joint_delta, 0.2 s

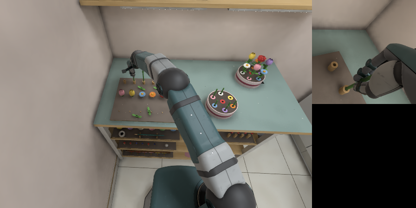R joints -33 65 54 24 0, 697 428 94, 0 0 -100, 84 54 0, 1, tips 15 38 124, 24 52 126, 6 55 125. Torso joints 629. Camera 11 183 790, 56 8 -82, 14 -99 0

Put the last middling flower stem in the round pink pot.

R500470512518500499t500502500i500499500m500500500
